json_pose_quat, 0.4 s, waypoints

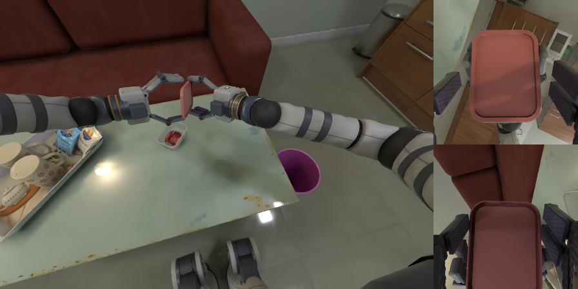R 548 -44 197, 72 63 -27, -41 8 -91, 86. L 526 -2 214, 19 -95 -24, 40 -15 91, 103. Camera 164 -17 561, 48 -12 -87, -25 -97 0
{"right": {"position": [0.548, -0.044, 0.197], "rotation": [0.583, -0.661, 0.447, -0.152], "gripper": 0.086}, "left": {"position": [0.526, -0.002, 0.214], "rotation": [0.614, 0.756, 0.220, -0.051], "gripper": 0.103}}

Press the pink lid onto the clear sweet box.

{"right": {"gripper": 0.078}, "left": {"position": [0.521, -0.015, 0.214]}}
